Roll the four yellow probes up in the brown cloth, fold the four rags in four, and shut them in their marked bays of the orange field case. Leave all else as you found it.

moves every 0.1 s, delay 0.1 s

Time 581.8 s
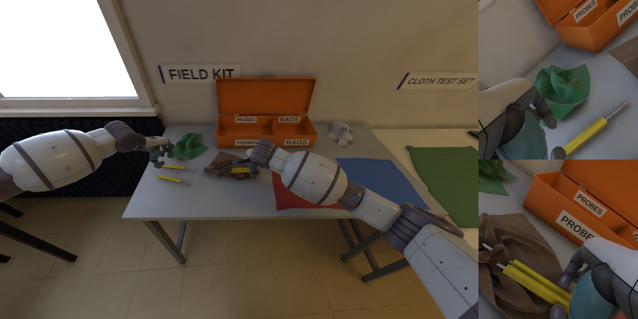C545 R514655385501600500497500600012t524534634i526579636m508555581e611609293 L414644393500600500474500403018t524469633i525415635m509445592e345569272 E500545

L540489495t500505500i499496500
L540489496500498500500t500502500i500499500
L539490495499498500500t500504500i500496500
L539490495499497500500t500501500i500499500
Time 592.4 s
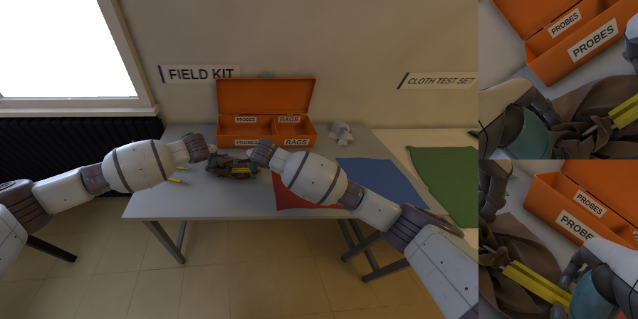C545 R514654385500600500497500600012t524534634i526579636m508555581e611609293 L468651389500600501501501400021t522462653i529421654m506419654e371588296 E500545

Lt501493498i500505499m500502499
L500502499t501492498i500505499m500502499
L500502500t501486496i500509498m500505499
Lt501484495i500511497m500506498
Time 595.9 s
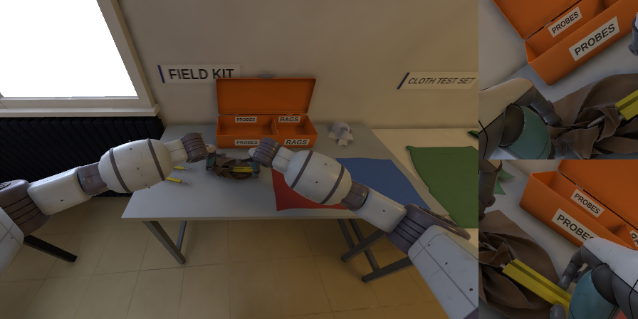C545 R517653385500600500497500600012t524534634i526579636m508555581e613608292 L466651388500600500500500400000t522448651i530429654m506432652e370587295 E500545

R508500500 L494499500i499514495
R508500500 L494499500m500503499
R508500499 L494499501
R507499499 L494499501
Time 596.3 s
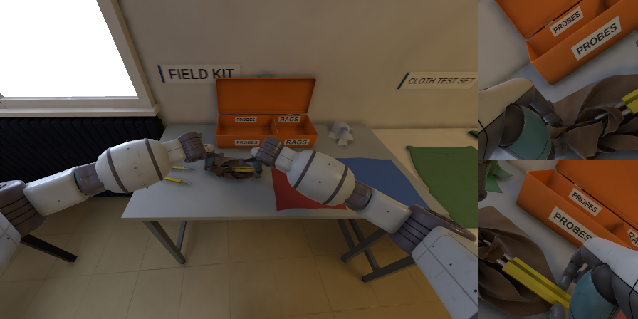C545 R519653385501600500497500600012t525534634i526579636m508555581e615608291 L464651388501600500500500400000t522448651i530429654m506432652e369587294 E500545

R508500499 L493499501500500501500m500503499
R506500499 L494499500
R506500500i500496499 L495500500
R507500500i500496498 L495500500m500503499
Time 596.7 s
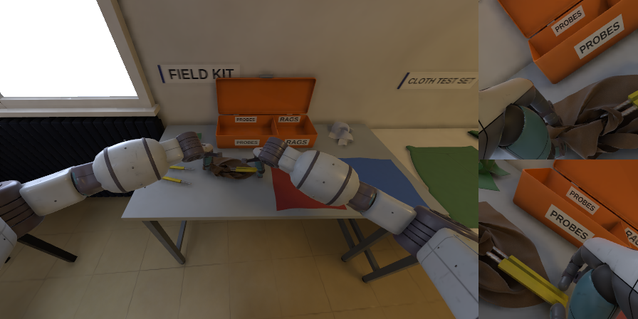C545 R522653385500600500497500600011t525535633i526578636m508555581e617607290 L462650388500600500500500400000t522448651i530429654m506432652e368586294 E500545

R507500500 L495500500
R507500499 L495499500
R507500500i501496498 L495499500
R507500500 L495499500t502484494
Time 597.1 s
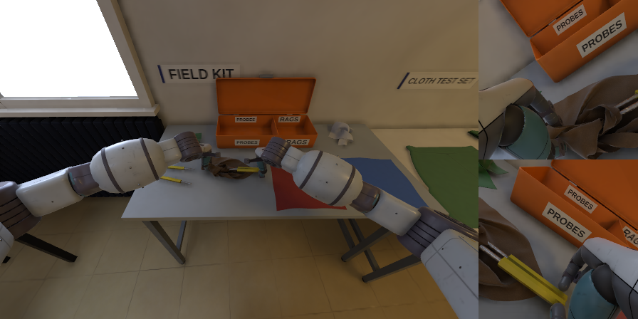C545 R524653385500600500497500600010t525536633i526578636m508555581e618607289 L461650388500600500500500400000t522448651i530429654m506433653e367586293 E500545

R507500500 L495500500
R505500500 L496500500i499515495m500503499
R503500500
Lt502483494
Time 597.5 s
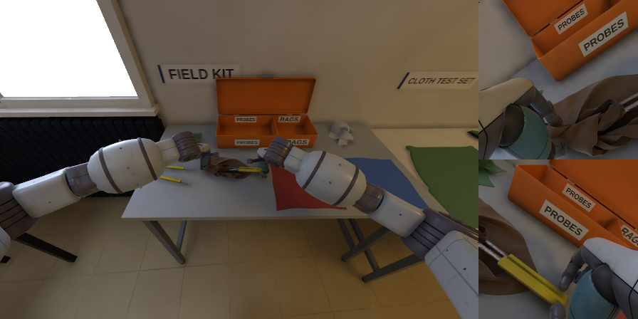C545 R526653385500600500497500600010t525536633i526578636m508555581e620607288 L459650388500600500500500400000t522448651i530429654m506433653e366585292 E500545

R502500500 Lt502483493i499515494m500503498
hold
Lt502482493i499516494m501504499
Lm501503499
hold
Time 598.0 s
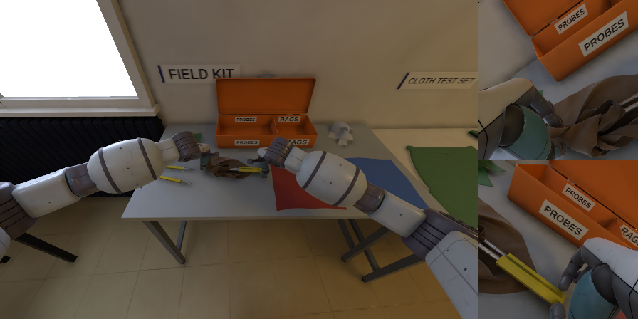C545 R526653385500600500497500600010t525536633i526578636m508555581e620606288 L459650388500600500500500400000t522448651i530429654m506434652e366585292 E500545

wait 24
Rt499503499i501495498
Rt499506498i501492496
Rt499507498m500501499
Ri501491496m500501498
hold
hold
hold
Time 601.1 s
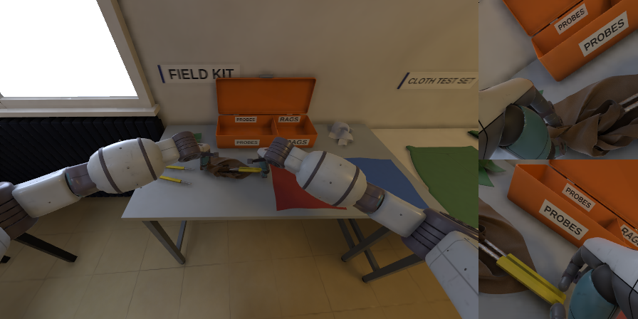C545 R526653385500600500497500600011t525536633i526578636m508556579e620606288 L459650388500600500500500400000t522448652i531429655m506434652e366585292 E500545

Rm500500499
R502500500
R503500500
R504500501
R505499501
R506500500
